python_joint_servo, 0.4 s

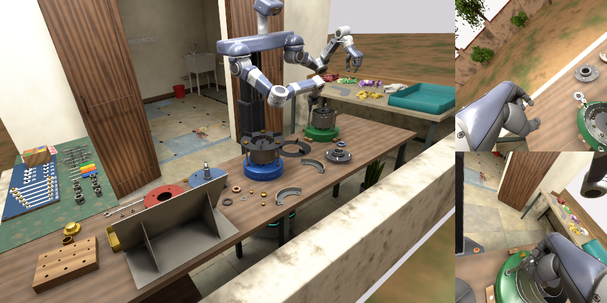R joints -12 64 -83 76 96 -66 -56, 246 202 197, -5 2 -100, -72 70 5, 0, tips 15 36 123, 16 56 125, 7 45 63, -10 43 56, -22 42 50. L joints 90 70 -45 111 81 -101 3, 369 411 422, 0 0 -100, -100 9 0, 16, tips 15 -25 124, 15 -68 126, 6 -44 75, -10 -40 66, -22 -39 60. Torso joints 701. Base. Camera 1327 -1064 782, -77 44 -47, 54 84 -9
right.servo_j([-0.210, 1.122, -1.451, 1.332, 1.681, -1.151, -0.975])
right.gripper.move(0.000)
right.move_thumb(0.015, 0.036, 0.123)
right.move_index(0.016, 0.056, 0.125)
right.move_middle(0.007, 0.045, 0.063)
right.move_ring(-0.010, 0.043, 0.056)
right.move_little(-0.022, 0.042, 0.050)
left.servo_j([1.579, 1.226, -0.782, 1.944, 1.415, -1.769, 0.057])
left.gripper.move(0.016)
left.move_thumb(0.015, -0.025, 0.124)
left.move_index(0.015, -0.068, 0.126)
left.move_middle(0.006, -0.044, 0.075)
left.move_ring(-0.010, -0.040, 0.066)
left.move_little(-0.022, -0.039, 0.060)
torso.move(0.701)
base.move(0.000, 0.000, 0.000)

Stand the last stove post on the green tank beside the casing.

right.servo_j([-0.208, 1.111, -1.455, 1.330, 1.674, -1.145, -0.982])
right.move_thumb(0.016, 0.046, 0.120)
right.move_index(0.018, 0.047, 0.122)
right.move_ring(-0.011, 0.043, 0.055)
left.move_little(-0.021, -0.039, 0.060)
